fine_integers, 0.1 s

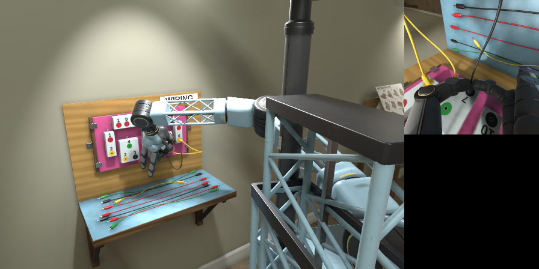R -350 811 900, 26 53 -80, -78 -37 -50, 0, tips 0 -13 157, 30 108 171, 0 10 160, -30 103 173. Base. Camera -375 -359 1342, 16 94 -29, 98 -17 -1
-34973,81107,89998,-21857,12242,474,30,0,-1331,15733,3034,10765,17055,0,1029,15954,-3034,10269,17303,0,0,0

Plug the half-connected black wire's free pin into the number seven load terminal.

-35655,81834,89855,-21870,12240,461,55,0,183,14814,3034,10855,17012,0,-1442,14313,-3034,9907,17514,3,0,-4
